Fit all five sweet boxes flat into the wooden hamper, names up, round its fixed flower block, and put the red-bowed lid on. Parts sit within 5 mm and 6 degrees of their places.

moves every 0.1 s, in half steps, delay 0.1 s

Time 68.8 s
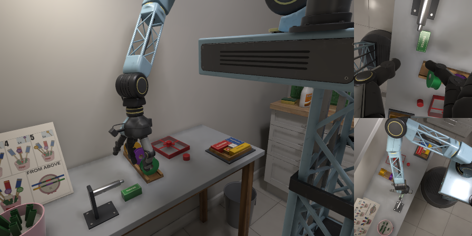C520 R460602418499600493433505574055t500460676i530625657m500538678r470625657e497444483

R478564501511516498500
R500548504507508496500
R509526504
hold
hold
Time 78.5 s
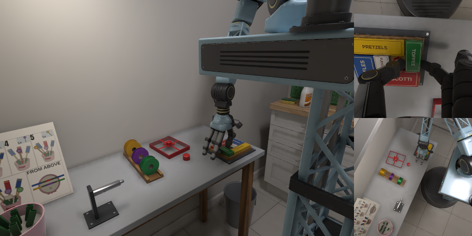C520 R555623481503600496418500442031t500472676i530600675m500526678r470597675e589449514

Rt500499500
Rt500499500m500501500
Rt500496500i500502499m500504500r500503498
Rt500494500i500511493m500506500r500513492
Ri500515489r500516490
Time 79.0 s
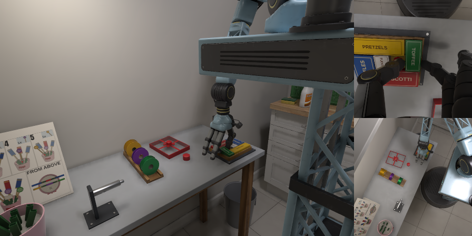C520 R555623481503600496418500442035t500469676i530604673m500528678r470599675e589449514

Ri500512491r500516489
Ri500506495r500514490
Ri500505496r500510492
Ri500505496r500507495
hold
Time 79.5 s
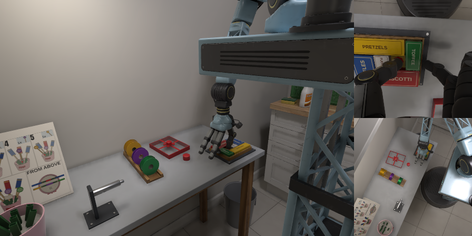C520 R555623481503600496418500442045t500464676i530614666m500533678r470622659e589449514

Ri500505496
R500494500t500497500i500505496m500503500
R500476500i500505496r500501499
R494460494498504501500i500505496
R483460475490514503500i500505495
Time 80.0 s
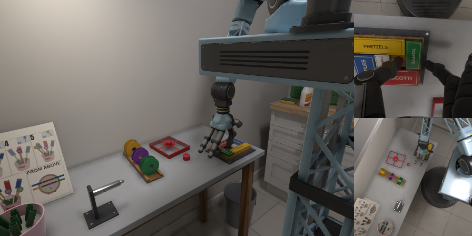C520 R555620481503600496418500443050t500462676i530620661m500535678r470623658e589444514

R470468457482522506500m500501500r500502498
R464478449479528508500i500504496
R459486445478532506500i500503497
R459490445478532506500i500503497
R455490450479532508500
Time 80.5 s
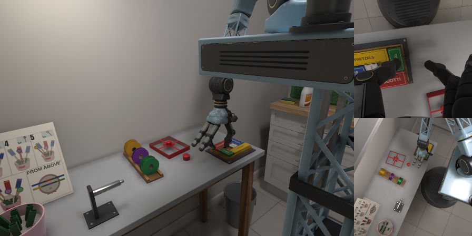C520 R546613469495598481408489464051t500462676i530620661m500536678r470623659e586441513

R454488453479532508500i500503497
R454488457479532508500i500503497
R450488462479534508500i500503497e478502501
R447488464479534508500i500503497e476502502
R447486468479534508500e478504501
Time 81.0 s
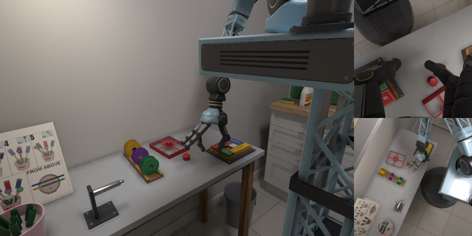C520 R533610457482593467402479496051t500462676i530617664m500536678r470623659e584442513

R448486470481534507500e462500502
R447488477483532507500e443494498
R446486478483532507500i500506495e438492497
R443486485483536507500e432492495
R442486488481536507500e440496496
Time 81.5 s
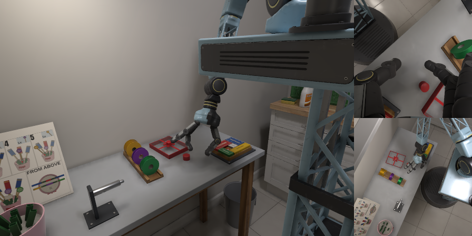C520 R521607452468586461406476524051t500462676i530616665m500536678r470623659e574442513

R445488493482534506500i500505496e474510499
R447488496482534506500i500505496
R448488502485536506500i500505496
R448488507485536506500i500504496
R447490512485536506500
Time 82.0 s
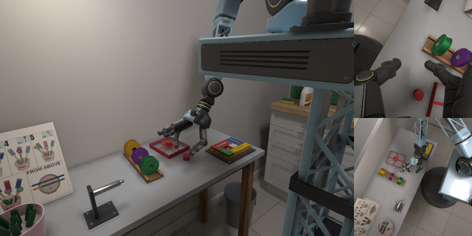C520 R504603451450578462422478559051t500462676i530622659m500536678r470623659e570445514

R449492516487536505500
R452492521487536505500
R453494523487536505500
R457494525490538506500
R460496530490538506500
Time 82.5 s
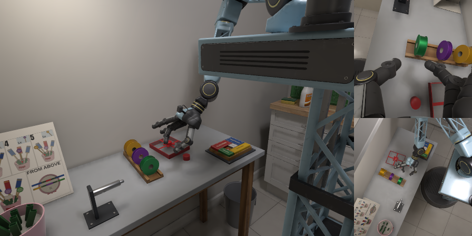C520 R492601455437572470444484581051t500462676i530624657m500536678r470623659e572449515

R462498534489538504500
R466500536489538504500
R469500539490538503500
R470502540493538504500
R475504545493538504500
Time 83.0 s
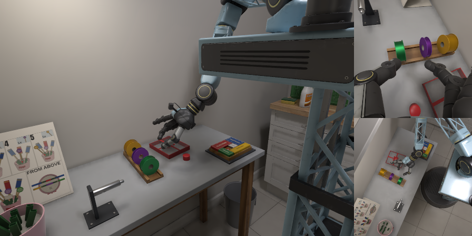C520 R481601466427567489478493597051t500462676i530624657m500536678r470623659e572455516

R481506546492538502500
R486506548494538501500
R489508548495540503500
R491510549497540502500e489520502
R497512550496540500500e487518501
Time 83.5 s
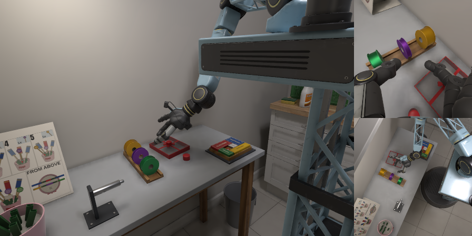C520 R477603479425565510513499599051t500462676i530624657m500537678r470623659e571460516

R501512550496538500500e491518501
R507514552498540501500
R512514553500540500500
R516514551499540498500
R519516549499540498500
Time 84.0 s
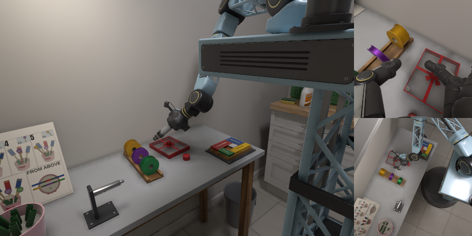C520 R479606493433566534547502588051t500462676i530624657m500537678r470623659e570465516

R525516548502538499500
R530516543503536498500
R528516537502534496500
R523514528501526497500
R517512518501518497500
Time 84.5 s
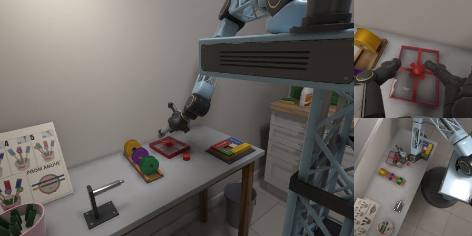C520 R486610504448567553572501569051t500462676i530624657m500537678r470623659e571472517

R511506510502510499500
hold
hold
hold
R501522497t500502500m500498500r500502498
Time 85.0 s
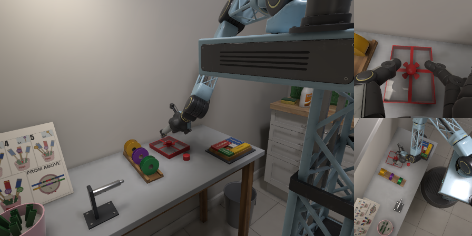C520 R488611506452567557576500565051t500462676i530624657m500537678r470623659e571473517

R500544496t500505500m500495500
R500556496
R499550498t500501500m500499500
R501538497t500504499i500497503m500494499r500501499
R500522500t500501500i500501500m500499500r500503497
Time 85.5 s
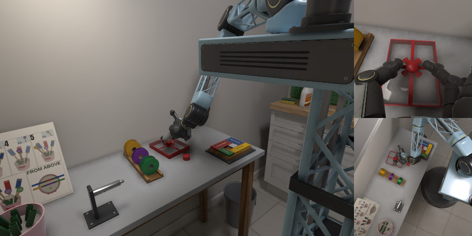C520 R488621506452567557576500565044t500465676i530624657m500532678r470622660e569483516

R500510500t500503499i500499501m500495499r500502498
Rt500500501i500501499m500501501r500505496
hold
Ri500504497r500503497
Rt500502500i500503497m500498500
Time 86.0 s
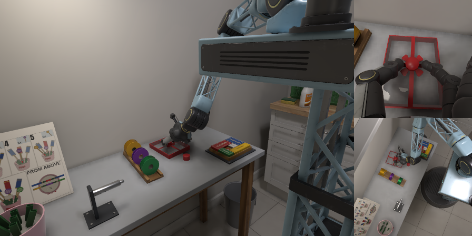C520 R488624506452567557576500565040t500467676i530622659m500530678r470624657e569485516

Rt500505500m500495500
Rt500509500m500491500
Rt500506500m500495500
Rt500506500m500495500
Rt500502499i500499501m500496499
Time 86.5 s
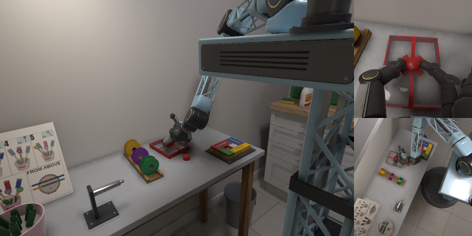C520 R488624506452567557576500565029t500472676i530625657m500525679r470624657e569485516

Rt500505498i500495504m500491497r500496504
Rt500507497i500493506m500487495r500493506
Rt500508497i500492506r500493506
Rt500508497i500492506m500487496r500492506
Ri500492506r500492506
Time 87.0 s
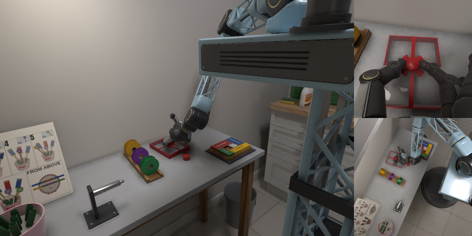C520 R488624506452567557576500565027t500473676i530616664m500524678r470617663e569485516

Ri500492505r500492506
Ri500492505r500492505
R500496500t500508498i500492505r500492505
R502480499499500498500i500492505r500493504
R506458499499502498500i500492505r500493504
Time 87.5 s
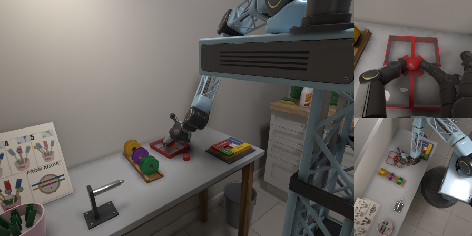C520 R488623506452567556576500565027t500473676i530604672m500524678r470605672e569484516

R520444495494512494500i500491504r500494503
R537440492488524491500
R548448491485532490500i500496502r500496502
R554460489485536490500
R556470488486538492500
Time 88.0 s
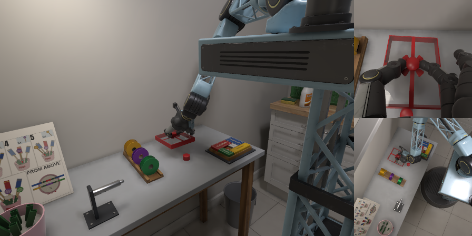C520 R498610504468575558588500548027t500473676i530595676m500523678r470598675e572470517

R557476487487538494500
R558480489488538495500
R561484490488540495500
R563488489491540496500
R562490487492540498500e541512499
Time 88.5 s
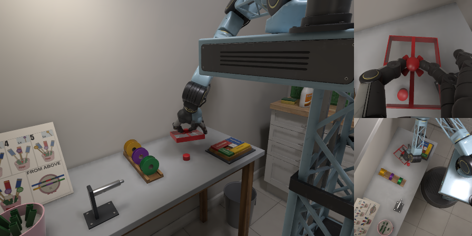C520 R512605501489582556598500518027t500473676i530595676m500524678r470597676e578466517

R563492489495540499500
R564494491497542499500
R563496489500540500500
R562496487502540499500
R563498489503540498500
